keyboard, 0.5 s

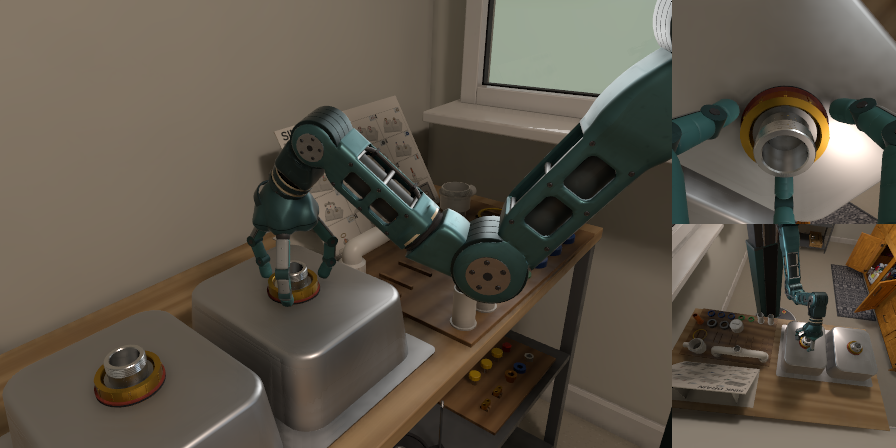R -84 417 694, 0 100 0, 83 0 -55, 86, tips 0 -51 152, 45 26 153, -44 25 152. Base. Camera 553, -2 43 90, 100 4 0

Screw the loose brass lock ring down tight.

> q1 x16 thumb 0 4 0 index -3 -1 1 middle 2 -1 1
